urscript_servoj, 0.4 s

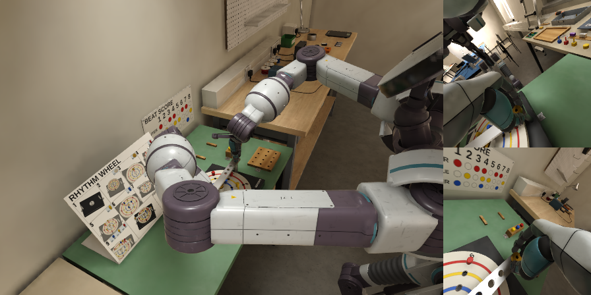R joints 121 36 -107 114 65 -105 142, 676 -152 136, 0 0 -100, 43 -90 0, 17, tips 22 40 152, 34 78 155, 8 76 154. L joints 120 31 -106 84 121 -101 -135, 681 147 136, 0 -2 -100, 100 -9 1, 17, tips 23 -40 153, 34 -77 154, 9 -78 155. Torso joints 445. Base. Camera 246 748 923, 39 -70 -60, -89 -46 -4
servoj([2.1198, 0.6307, -1.8697, 1.9835, 1.1355, -1.8291, 2.4744]) # right
rq_move(219) # right
set_thumb([0.022, 0.040, 0.152]) # right
set_index([0.034, 0.078, 0.155]) # right
set_middle([0.008, 0.076, 0.154]) # right
servoj([2.0930, 0.5492, -1.8487, 1.4604, 2.1165, -1.7710, -2.3524]) # left
rq_move(219) # left
set_thumb([0.023, -0.040, 0.153]) # left
set_index([0.034, -0.077, 0.154]) # left
set_middle([0.009, -0.078, 0.155]) # left
set_torso([0.445])
set_base([0.000, 0.000, 0.0000])

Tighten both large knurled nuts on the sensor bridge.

servoj([2.1224, 0.6224, -1.8739, 1.9755, 1.1460, -1.8380, 2.4714]) # right
rq_move(251) # right
set_thumb([0.024, 0.054, 0.148]) # right
set_index([0.032, 0.067, 0.151]) # right
set_middle([0.008, 0.071, 0.152]) # right
servoj([2.0979, 0.5125, -1.8590, 1.4703, 2.0467, -1.8329, -2.4820]) # left
rq_move(251) # left
set_thumb([0.020, -0.058, 0.147]) # left
set_index([0.032, -0.070, 0.152]) # left
set_middle([0.009, -0.067, 0.150]) # left
set_torso([0.446])
set_base([0.000, 0.000, 0.0007])
